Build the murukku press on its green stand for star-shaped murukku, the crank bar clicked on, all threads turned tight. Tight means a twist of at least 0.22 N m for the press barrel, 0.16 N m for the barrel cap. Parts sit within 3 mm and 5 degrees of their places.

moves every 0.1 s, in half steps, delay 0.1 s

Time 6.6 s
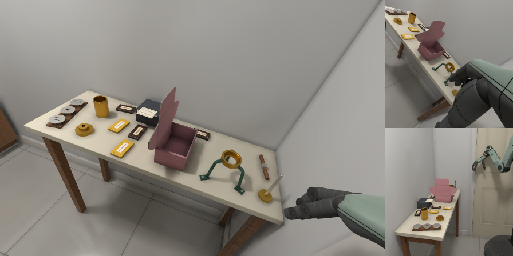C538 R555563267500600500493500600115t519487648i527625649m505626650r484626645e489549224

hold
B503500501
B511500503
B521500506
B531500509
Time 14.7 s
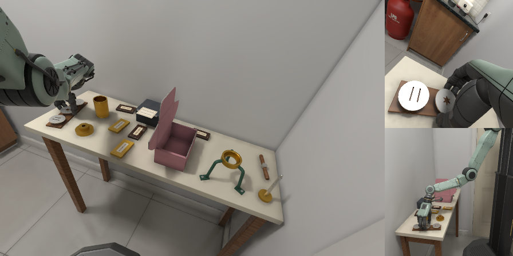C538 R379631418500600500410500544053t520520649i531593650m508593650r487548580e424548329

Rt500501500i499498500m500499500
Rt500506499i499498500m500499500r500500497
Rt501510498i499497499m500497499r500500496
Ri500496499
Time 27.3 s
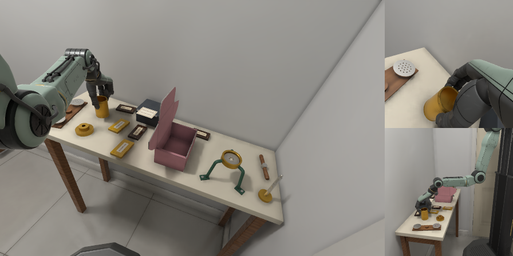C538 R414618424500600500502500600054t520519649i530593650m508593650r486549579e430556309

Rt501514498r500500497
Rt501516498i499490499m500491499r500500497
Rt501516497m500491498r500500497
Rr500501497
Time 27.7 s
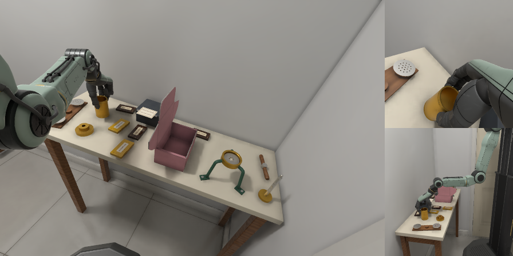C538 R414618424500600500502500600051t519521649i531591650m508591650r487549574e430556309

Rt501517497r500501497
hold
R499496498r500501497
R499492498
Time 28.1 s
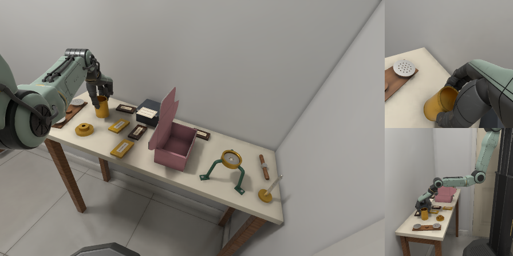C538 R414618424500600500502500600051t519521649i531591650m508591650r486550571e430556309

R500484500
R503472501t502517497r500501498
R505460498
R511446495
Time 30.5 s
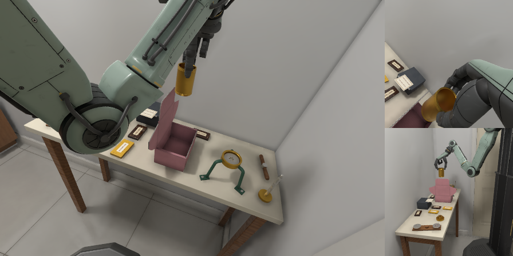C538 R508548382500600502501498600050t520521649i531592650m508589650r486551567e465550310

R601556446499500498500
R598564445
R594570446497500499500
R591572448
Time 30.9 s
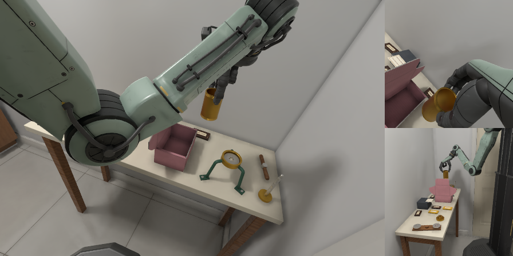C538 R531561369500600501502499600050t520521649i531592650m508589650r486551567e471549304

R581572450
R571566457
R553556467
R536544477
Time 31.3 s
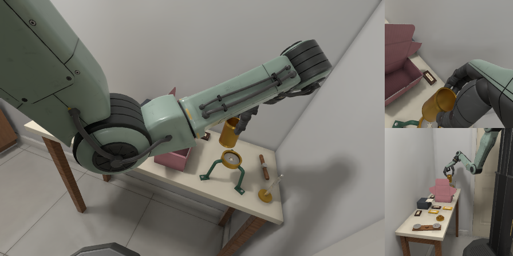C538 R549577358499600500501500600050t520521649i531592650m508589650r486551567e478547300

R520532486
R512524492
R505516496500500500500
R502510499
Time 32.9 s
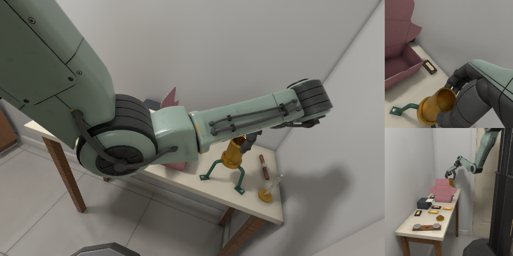C538 R556589354500600501503499600050t519521648i531591650m508589650r486551567e479547298

R498504501498556501500
R498504501500562500500
R498504501499564498500
R498504501499562498500
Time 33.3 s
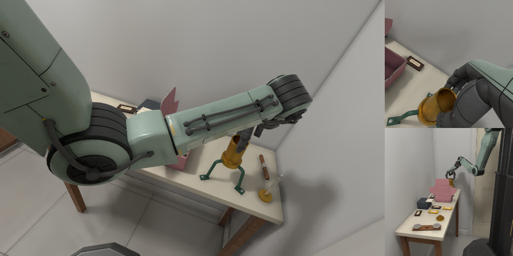C538 R556589354499600500541500591050t519520648i531591650m508589649r486551567e469551296

R498504501500560500500
R498504501500556500500
R498504501500548500500
R501504502498540501500
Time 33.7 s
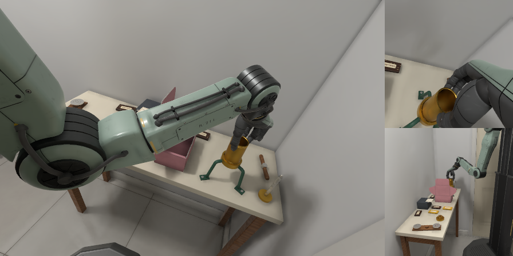C538 R556589354500600501577500564050t518520648i531590650m508589649r486551567e460554296

R501504502498524501500
hold
Rt504518497i498491498
hold
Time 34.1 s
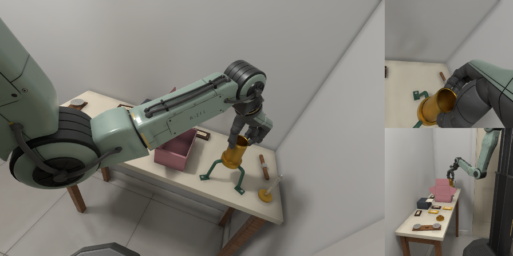C538 R556589354500600500588500548050t518520648i531590650m508589649r486551567e458555297

R499504503t503514498i499493499m500497499
R499502503t501505500i500498500m500499500
R499500503t499499500i501501500m500501500
Rm500501500
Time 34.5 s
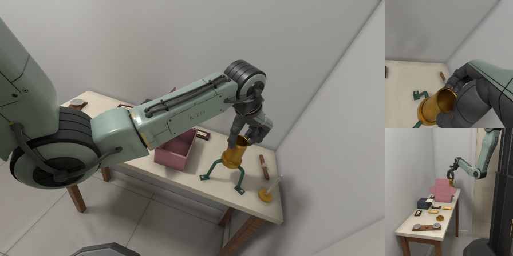C538 R556589354500600500588500548052t519519649i530591650m508589649r486551567e458555297

R499500503
R500494509
R500490520500498500500t501499500i500503500m500502500
R505494540500486500500t501497500i500505500m500507500r500499502
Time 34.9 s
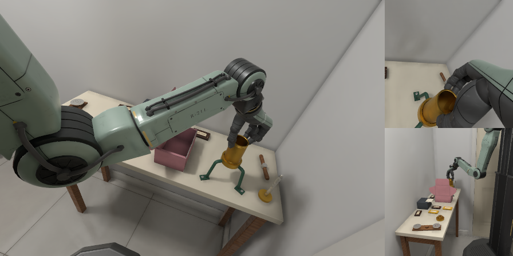C538 R555589355500600500587500549055t517516649i531591650m508590649r486551567e459555297

R513498558500474500500t502498500m500506500r500499506
R526498558502470499500t502502500r500498509
R539500546501470497500t501507500r500498508
R546500523499468498500t497510500r500499506
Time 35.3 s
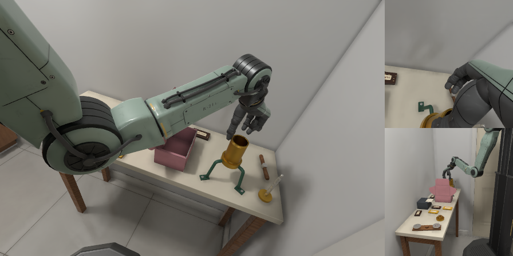C538 R558588367499600500577500564070t525507649i531596650m508596649r487549574e465552302

R548500498500468500500t493510499r500500504
R542500472502468499500t488506499
R528500455502466499500t487499500r500500501
R502502446502466499500t489491501
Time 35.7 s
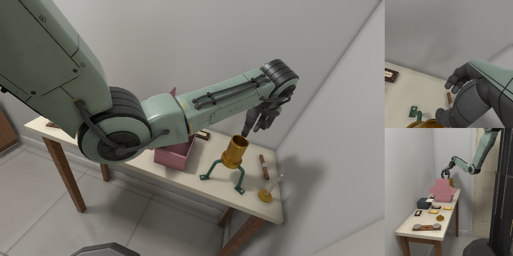C538 R567588367500600500560500580050t522527647i531596650m508596649r486549579e475547304

R478502451500466500500t494488501
R457504463500468500500t499487501
R444502477501470502500t503490500
R437502498499470503500t506494500
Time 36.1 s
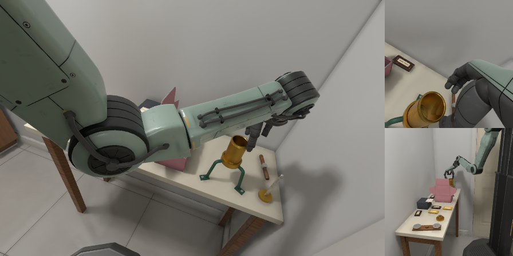C538 R562589357501600500538500592063t511514648i531596650m508596649r487549579e476548299

R442500517498468501500t507498501
R453502537500468500500t507502501
R468500550501470502500t506505501
R488498556501470502500t504509500
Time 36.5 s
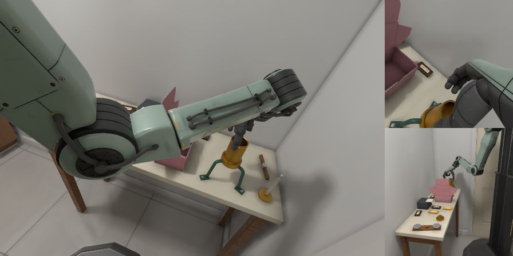C538 R550589361501600500515500599073t519504648i531596650m508596649r487549579e472550299

R510500555500468500500t500512500
R532500541500468500500t495512500
R547500522500468500500t490508500
R556500497500468500500t488501500
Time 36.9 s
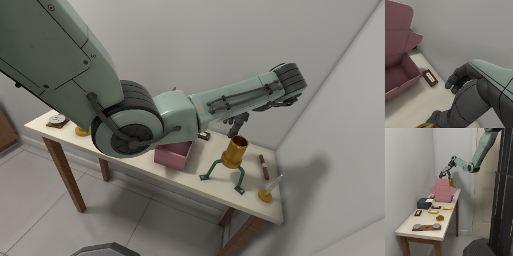C538 R551589372500600499491501600056t529522648i531596650m508596649r487549579e481544306

R552502470502468499500t489495500
R533500446503468501500t492490500
R507500433501470502500t496489500
R480498437500470500500t499491500
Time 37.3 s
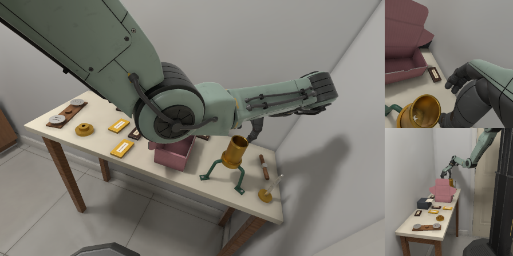C538 R560589364500600500467500594058t515519648i531596650m508596649r487549579e494535307

R463500447500470500500t503501500i500498500m500499500
R475506465500482500500t505506500i500495500m500496500
R495508485
R502506495498500501500t503505500i500495500m500496500
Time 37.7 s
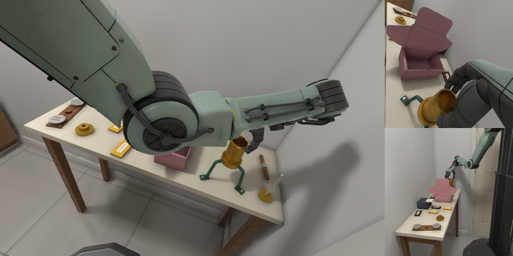C538 R555590354500600501452499588056t518518648i531593650m508594649r487549579e493537303

R502502499498504501500t501504500i500501500m500496500
R500500500498520501500t501499500i499500500m501500500
R500500500500540500500t501507500i499496500m500497500r500500499
R499500498499556498500t502516498i499491499m500493498r500500496
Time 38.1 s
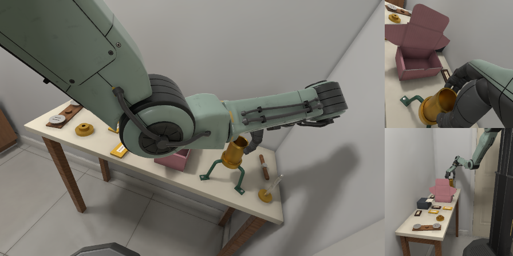C538 R555590354500600500461500592054t519520648i531593650m508593650r487549579e492538302

R497500499499564498500t502523496i499488498m499490497
R498500501500566500500i499488498m500490497r500500496
R498500501500566500500t502522495i499486498m500488497r500500497
R498498501502564499500t502522496m500489498r500500497
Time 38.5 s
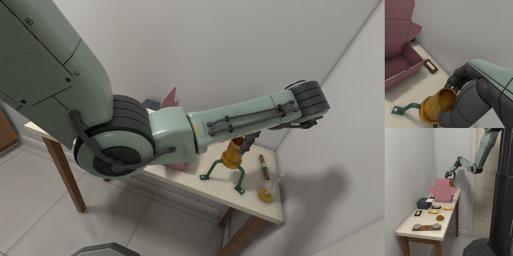C538 R555590354499600500509501600050t519522648i531592650m508592649r487549575e479547298

R498498501501562497500i499487498r500501497
R500498500499560498500t503522496r500501497
R500498500499556498500
R500500500500548500500r500501497
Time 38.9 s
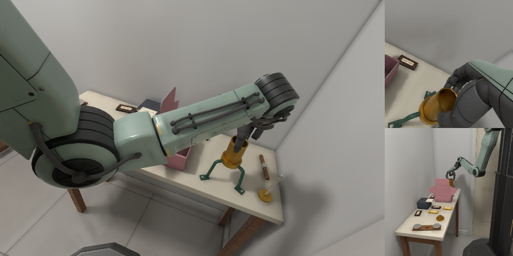C538 R555590354500600500554500584050t518522648i532591650m508591650r487550571e466553296

R500498500500538500500
R500498500499522498500
Rr500501498
hold
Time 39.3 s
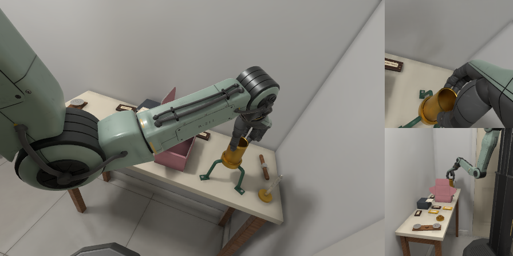C538 R555590354500600500572500569050t519522648i532591650m508591650r486551568e461554296

hold
hold
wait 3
R500498500500518500500t503528494i498485498m499487497
R500498500500536500500t503529493m499487496
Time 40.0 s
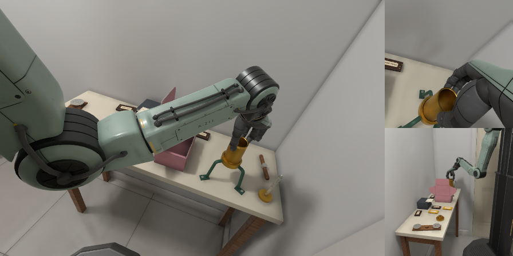C538 R555590354500600500574500568050t519522649i532591650m508591650r486551567e461554296

R500498500500548500500i498485497
R500498500500556500500m500487496
R500498500500558500500
R500498500500558500500
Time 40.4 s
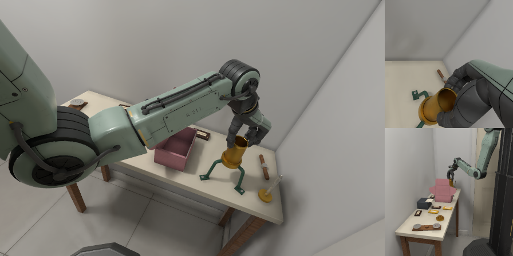C538 R555590354499600500594501535050t519522649i531591650m508590650r486551567e457555297

R500498500499552498500
R500496500499544498500
R500496500500526500500
hold
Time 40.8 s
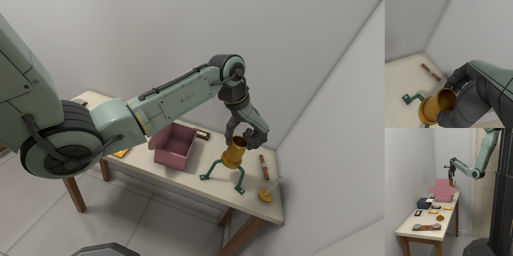C538 R555590354500600500600500499050t519522649i531591650m508590650r486551567e457555301

hold
R500496500500516500500
R500498500500534500500
R501498502499546498500
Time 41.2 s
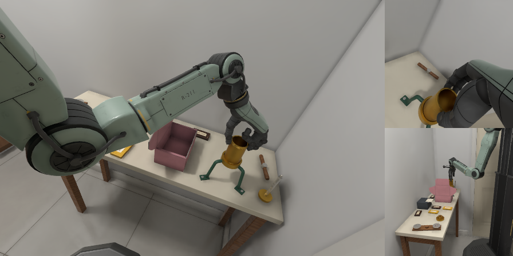C538 R555590354500600500599500489050t519522649i531591650m508590650r486551567e458554302

R501496502500554500500
R501496502500558500500
R500498500498560501500
R500496500498556501500t508530493
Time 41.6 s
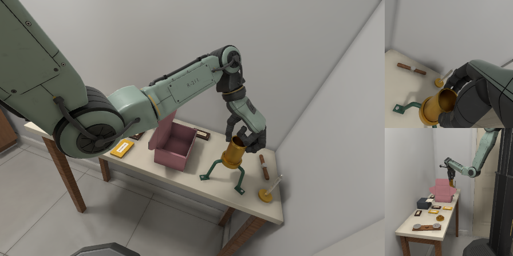C538 R555590355500600501586500450049t515522648i532590650m508591650r486551567e462551309

R499496498498546501500
R499496498500528500500
Rt513529493
hold
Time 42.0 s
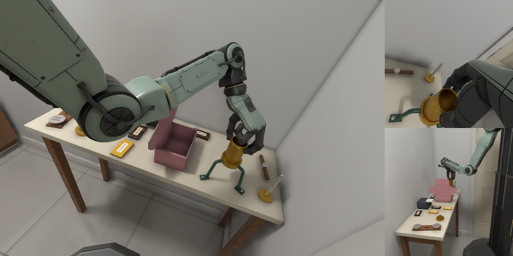C538 R555590355500600500570500428049t514522648i532590650m508591650r486551567e468547316

hold
R503498501498524501500
R505498502500548500500
R504498500500558500500
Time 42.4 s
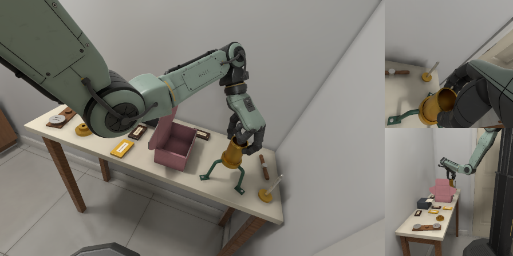C538 R555590354500600500560500420049t518522648i532591650m508590649r486551567e469546317

R502496499500554500500
R501496497498534501500
Rt515530493i496486497
hold
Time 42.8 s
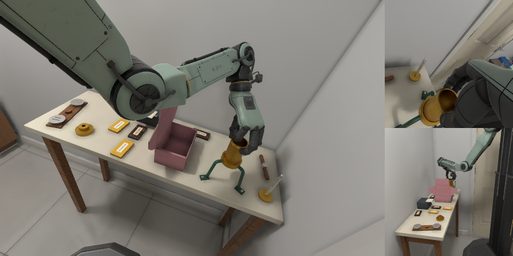C538 R555590355500600499534499406049t512522648i533590650m508591650r486551567e477540324

Rt517530493
R502498499t512523496i497489498m499490497
Rt504508499i499496499m500497499
Rt499500500i501500500m500501500
Rt500499500i501501500
Ri500501500m500501500
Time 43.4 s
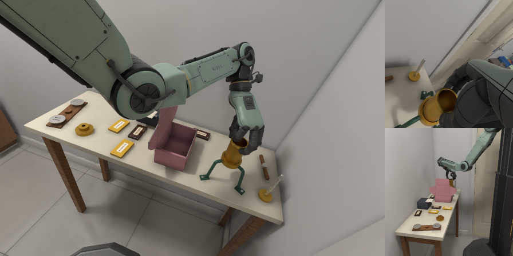C538 R555590354500600499534499406051t513521648i532591649m508591650r486551567e477539324

Rt501500500i500501500m500501500
Rt501498500i500503500m500503500
Rt501497500i500504500m500504500
Ri500502500m500503500
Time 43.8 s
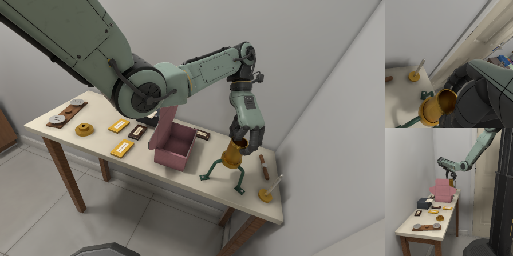C538 R555590354500600499533499405056t513518648i532593650m508594650r486551567e478539324

Rt501498500m500501500r500499502
R500498500t503498500i499501500r500498506
R498490501502500499500t505496500i499504500m500502500r500497508
R497480499503498497500t505497500r500498508
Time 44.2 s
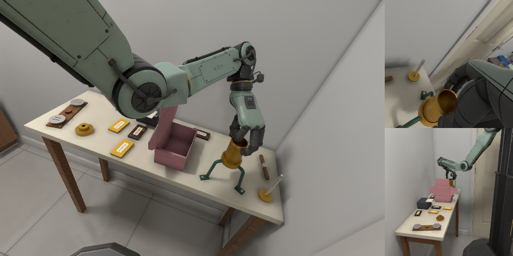C538 R555590354500600500533500405061t515516648i532595650m508596650r487550571e478539324

R501468497507490490500m500502500r500499506
R506462495510484482500r500500504
R516466486508480479500m500501500r500500503
R528476481505476478500t501503500i499498500m500498500
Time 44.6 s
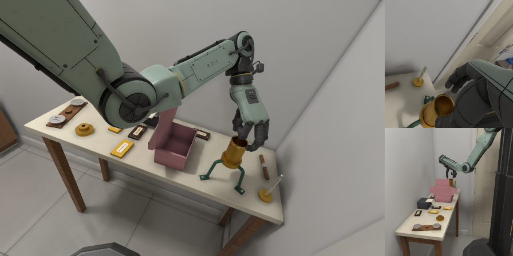C538 R557582354510599506541501409066t519513648i531598650m508598650r487548578e474543321

R542490477504472480500t501506500i499494500m500495500
R549500473500470485500t500510500i500491500m500491500
R555508471495470489500t500511500i500489500m500490500
R557516472492470493500t500510500i500489500m500489500
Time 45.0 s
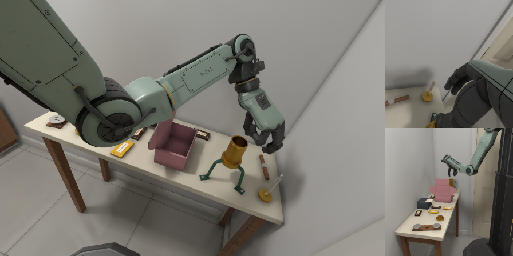C538 R567580348520597510560496420052t519520648i531591650m508592650r487548580e469548313

R563528469494480496500t500509500i500490500m500490500
R568538467495492502500t500507500i500496500m500495500
R569540469492498512500t500501500i500497500m500496500
R565536473490502522500t500502500
